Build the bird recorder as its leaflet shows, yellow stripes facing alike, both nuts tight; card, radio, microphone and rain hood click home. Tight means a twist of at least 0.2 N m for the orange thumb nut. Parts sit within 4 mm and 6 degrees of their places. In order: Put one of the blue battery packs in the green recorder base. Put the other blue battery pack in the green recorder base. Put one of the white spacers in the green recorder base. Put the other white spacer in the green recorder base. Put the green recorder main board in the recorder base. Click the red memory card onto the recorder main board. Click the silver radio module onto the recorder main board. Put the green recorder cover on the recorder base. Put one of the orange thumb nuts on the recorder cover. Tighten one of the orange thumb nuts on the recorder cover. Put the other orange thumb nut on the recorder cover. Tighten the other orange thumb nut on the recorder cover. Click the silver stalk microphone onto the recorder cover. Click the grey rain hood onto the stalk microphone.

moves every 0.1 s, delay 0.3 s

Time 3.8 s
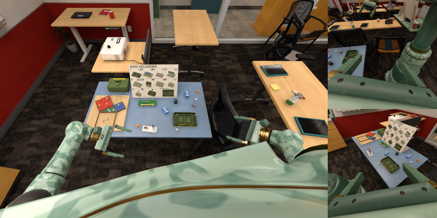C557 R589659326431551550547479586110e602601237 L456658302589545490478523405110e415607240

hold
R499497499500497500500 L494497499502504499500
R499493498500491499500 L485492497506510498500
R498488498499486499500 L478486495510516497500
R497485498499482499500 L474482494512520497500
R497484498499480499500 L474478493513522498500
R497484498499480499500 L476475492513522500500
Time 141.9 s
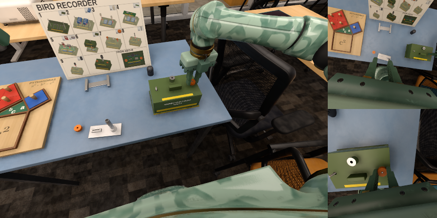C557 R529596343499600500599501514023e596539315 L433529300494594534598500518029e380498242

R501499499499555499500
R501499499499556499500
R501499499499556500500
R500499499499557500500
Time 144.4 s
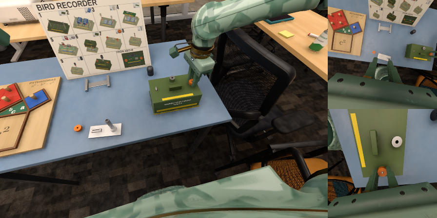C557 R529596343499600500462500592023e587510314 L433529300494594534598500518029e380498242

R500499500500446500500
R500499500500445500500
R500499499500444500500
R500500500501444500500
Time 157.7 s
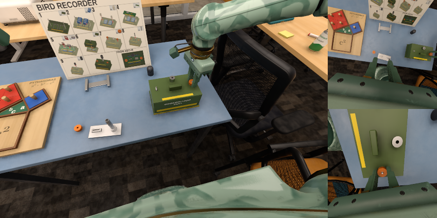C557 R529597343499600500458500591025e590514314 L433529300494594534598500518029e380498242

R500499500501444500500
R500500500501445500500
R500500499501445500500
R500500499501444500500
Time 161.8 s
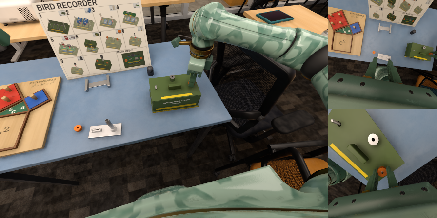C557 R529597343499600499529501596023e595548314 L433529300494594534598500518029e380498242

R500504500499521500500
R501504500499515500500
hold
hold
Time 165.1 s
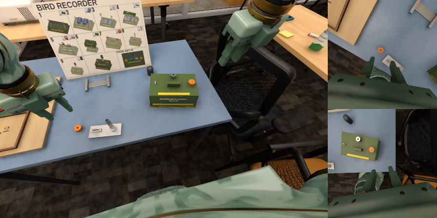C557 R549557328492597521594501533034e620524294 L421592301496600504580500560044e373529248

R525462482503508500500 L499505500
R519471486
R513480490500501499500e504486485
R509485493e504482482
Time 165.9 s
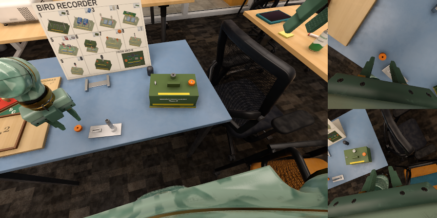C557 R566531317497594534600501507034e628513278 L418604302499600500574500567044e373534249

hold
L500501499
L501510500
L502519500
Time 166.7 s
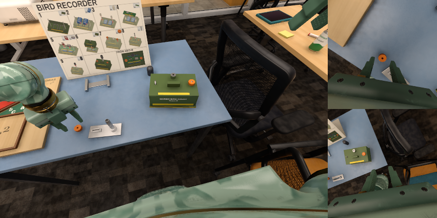C557 R566531316497594534600501507034e628513278 L419610302499600500574500567044e373537250

L500507499
hold
hold
L500500500500500499469
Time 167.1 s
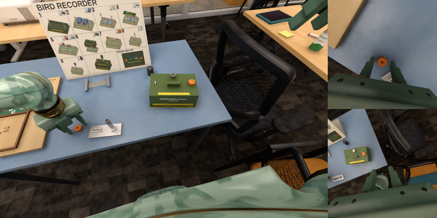C557 R566531316497594534600501507034e628513278 L419615302499600500574500567044e374540250

L500500500
hold
hold
L500497500
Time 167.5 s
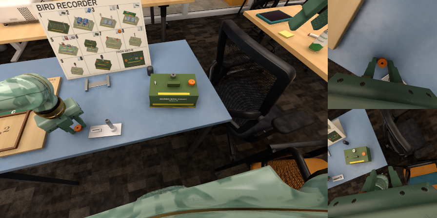C557 R566531316497594534600501507034e628513278 L419616302500600500574500567024e374540250

L500486500
L501473500500497500500
L504461503500487500500
L510456507500477500500e505471508
L521458515500471500500
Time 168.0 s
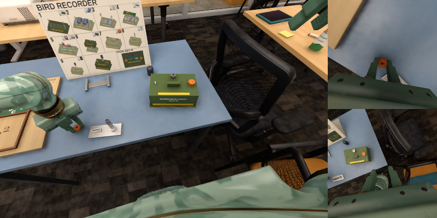C557 R566531316497594534600501507034e628513278 L419610302500600501573499569024e373537249

L530463522499468500500
L537473528499467500500
L541482530500467500500
L543488531501467500500
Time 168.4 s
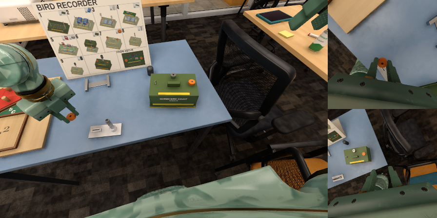C557 R566531316497594534600501507034e628513278 L426594307500600501545499589024e378524257

L544493532501467500500
L544497532501467500500
L545499533501467499500
L545499533501467499500
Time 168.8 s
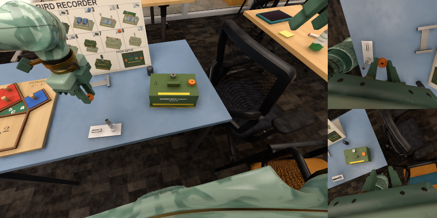C557 R566531316497594534600501507034e628513278 L443586320500600500496500600024e395516273

L544500532501467500500
L544501532501467500500e556499519
L543501532501468500500
L536502527502473500500e547515513
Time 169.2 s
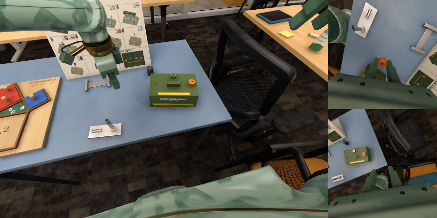C557 R566531316497594534600501507034e628513278 L463586335500600500448500585024e417514286

L528504520502480499500e533520509
L515503511501489499500e518513504
L504501504e506506502
Le500502501
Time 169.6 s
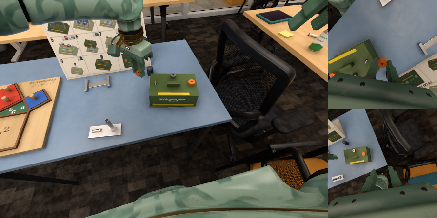C557 R566531317497594534600501507034e628513278 L480586348499600500416499555024e438520292

hold
L501500499
L508502494
L516503489
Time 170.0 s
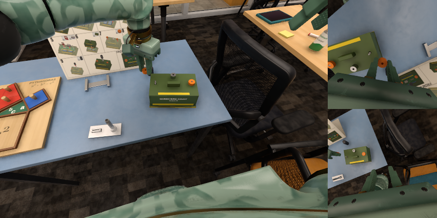C557 R566531317497594534600501507034e628513278 L482587350500600500413500549024e440521292

L519503486
L519504487
L512506492
L505507496
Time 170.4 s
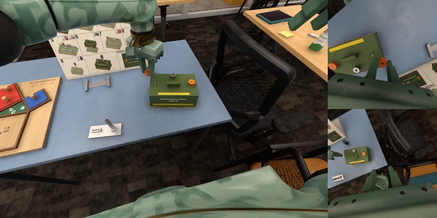C557 R566531317497594534600501507034e628513278 L487588347500600501413500549024e441520292

L501504499
hold
hold
hold
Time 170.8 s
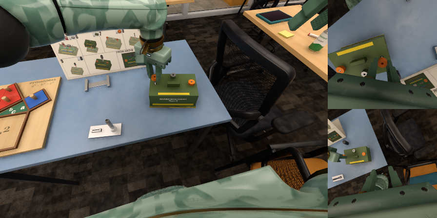C557 R566531317497594534600501507034e628513278 L491591344500600500413500550024e443521292

L500500499
L500501499
L500502500
L500503500
L500504499
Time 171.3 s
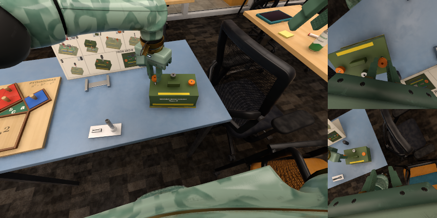C557 R566531317497594534600501507034e628513278 L491591344500600500413500550024e443522292

L500504499
L500505500
L500504500
L500503499
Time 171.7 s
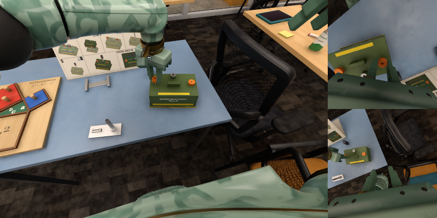C557 R566531317497594534600501507034e628513278 L491593344500600500413500549024e443523293

L500503499
L500504500
L500504500
hold
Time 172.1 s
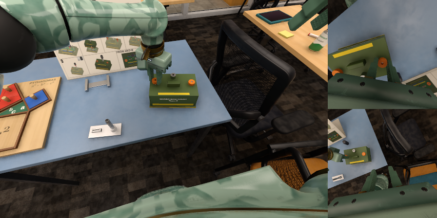C557 R566531317497594534600501507034e628513278 L491595344500600500413500550024e443524293

hold
L500500500
hold
hold
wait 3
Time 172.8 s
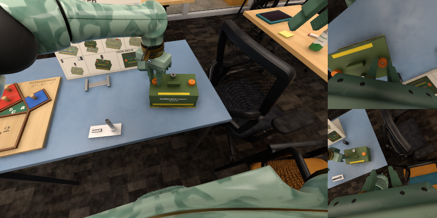C557 R566531317497594534600501507034e628513278 L491595344500600500413500549024e443524293

L500500500500524500500
L500500500500548500500
L500500500500556500500
L500500499500557500500e497511501
L500500499500558500500
L500500499500556500500
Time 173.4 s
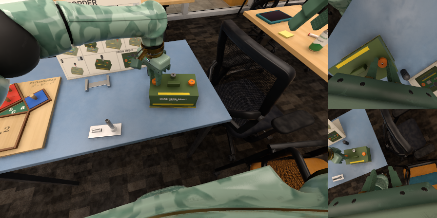C557 R566531317497594534600501507034e628513278 L491595344500600500444500583024e441529293

L500500499500556500500
L501500499500557500500
L501500500500556500500e498510499
L501500500500556500500
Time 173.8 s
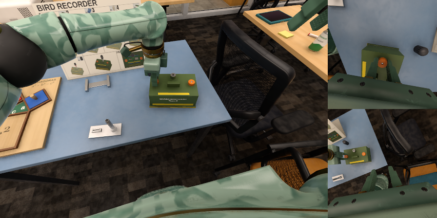C557 R566531317497594534600501507034e628513278 L491596344500600500538500593024e440534293

L500500499500557499500
L500500499500556499500
L500500499500557500500
L501500499500557499500
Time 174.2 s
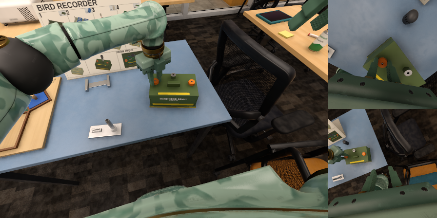C557 R566531317497594534600501507034e628513278 L491595344500600500591500542024e440539293

L501500499500556499500e501508499
L501500499500556500500
L501500499500557500500
L501500499500554499500
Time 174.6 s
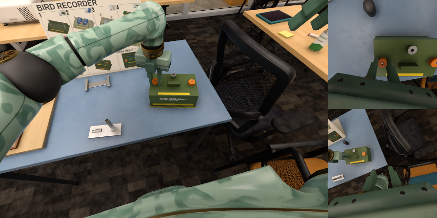C557 R566531317497594534600501507034e628513278 L491596344500600500591500458024e440544293

L501500499500534499500
hold
hold
hold
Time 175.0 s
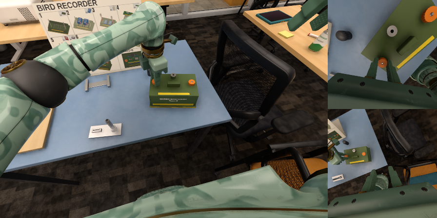C557 R566531317497594534600501507034e628513278 L491596344500600500533500406024e441548293

L501499499500477500512
L501499499500454500500
L500499500500447500500
L499499500500446499500e496488502
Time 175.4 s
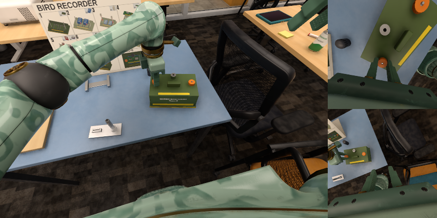C557 R566531317497594534600501507034e628513278 L491596344500600500534500406026e441547293

L499499500500445500500
L499499499500446500500
L500499499500446500500
L500499500500446500500
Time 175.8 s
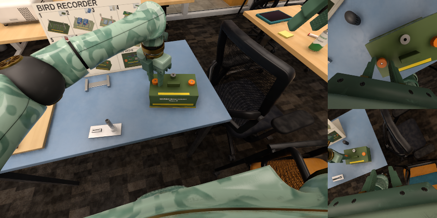C557 R566531317497594534600501507034e628513278 L491596344500600501591500459036e440543293

L500500500500445500500
L500500500500446500500e500486500
L500499499500447500500
L500498499500446500500
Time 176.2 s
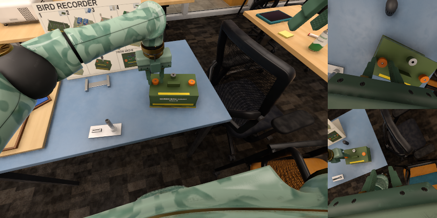C557 R566531317497594534600501507034e628513278 L491596344500600501587500549036e440539293

L500499499500446500500
L499500500500447500500
L499500500500447500500e503487499
L500499499500446499500
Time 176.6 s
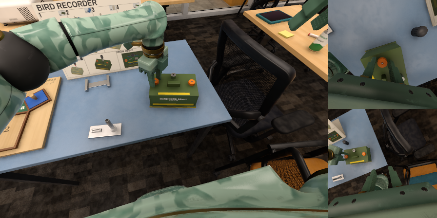C557 R566531317497594534600501507034e628513278 L492595344500600501533499594036e440533293

L500499499500446499500
L500499499499446500500
L500499500499446500500e508486498
L500499500500446500500e506489499
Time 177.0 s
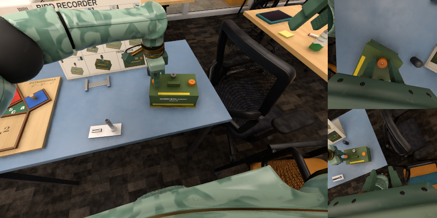C557 R566531317497594534600501507034e628513278 L491595344500600501454499589036e441528293

L500499499500446500500e501496499
L500500499500446500500e500501500
L500499500500445500500e500501500
L500500499500449500500
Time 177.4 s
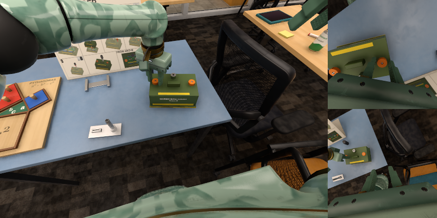C557 R566531317497594534600501507034e628513278 L491595344500600500401500516036e443524293

L500500499500470500500
L500499499500489500500
hold
hold
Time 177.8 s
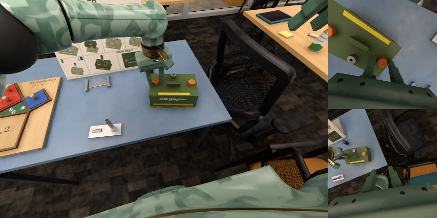C557 R566531317497594534600501507034e628513278 L491596344500600500413500450036e444523293

L500500500500526500477
L500500500500551500500
L500499500500558499500
L500499500500558499500
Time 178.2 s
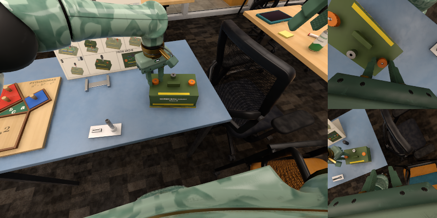C557 R566531317497594534600501507034e628513278 L491595344500600500411500453035e444524293

L500499499500559499500
L500499499500559499500
L501499499500558499500
L501499499500558499500e498510500
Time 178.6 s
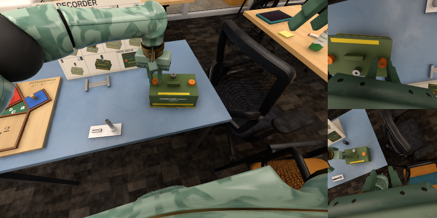C557 R566531317497594534600501507034e628513278 L491596344500600500408500539024e441531293

L501499499500559499500
L500499499500559500500
L500499499500560500500
L500499499500559500500
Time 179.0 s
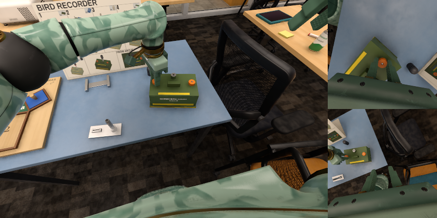C557 R566531317497594534600501507034e628513278 L491596344500600500472500596024e440536293

L500499499500559500500
L501499499499559500500
L501499499499559500500
L500499499500560500500e501508499
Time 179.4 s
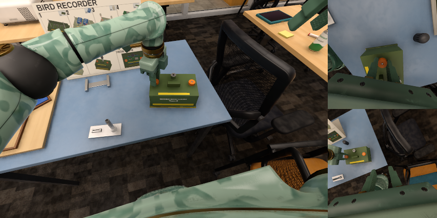C557 R566531317497594534600501507034e628513278 L491596344500600500566500575024e440542293

L500499499500559499500
L500499499500559499500
L500499499500559500500
L500499499500558500500
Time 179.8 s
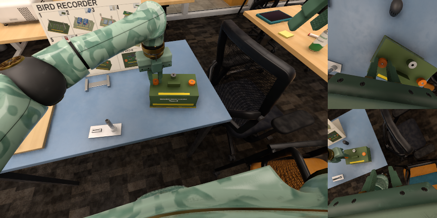C557 R566531317497594534600501507034e628513278 L491596344499600500600501506023e441546293

L500499499500559499500
L500499499500555499500
L500499499500534500500
L500499499500512500500
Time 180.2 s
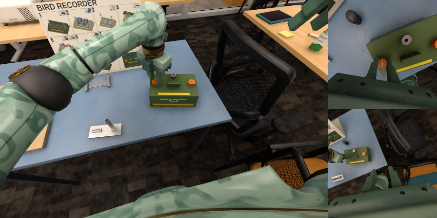C557 R566531317497594534600501507034e628513278 L491596344499600500558501419023e442551292

hold
hold
hold
hold
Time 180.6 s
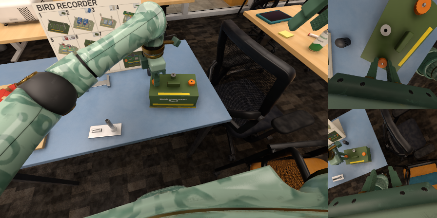C557 R566531317497594534600501507034e628513278 L491596344500600500532501405023e443553292

hold
L500498499
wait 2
L500498499500476500513
L500498499500451500500
L499499499500442500500
L499500500500441499500
L500500500500441500500e495487502
L500499499500442500500
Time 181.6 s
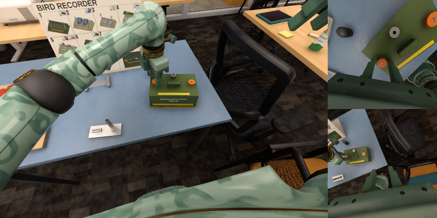C557 R566531317497594534600501507034e628513278 L491595344499600500571501429036e442550292

L500499499500442500500
L500499500500441500500
L499499500500441500500
L499499500501442500500
